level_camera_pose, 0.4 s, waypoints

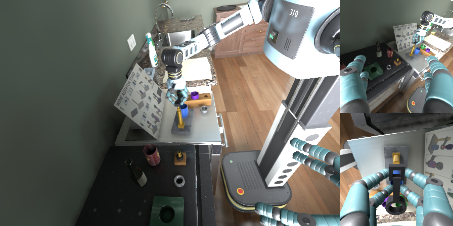R -29 480 609, 0 100 0, -98 0 22, 21, tips 18 -18 130, 19 20 131, -19 11 131, -19 -12 130. L 148 277 111, -63 36 68, 70 -11 71, 112, tips 19 66 131, 19 -66 131, -19 -66 131, -19 66 131. Base. Camera 677, -10 67 73, 99 15 0
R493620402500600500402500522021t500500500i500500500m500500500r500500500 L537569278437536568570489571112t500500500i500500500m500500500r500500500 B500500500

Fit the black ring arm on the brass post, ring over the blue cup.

R493626402498600501402498520006t500525487i500461476m500462472r500536473
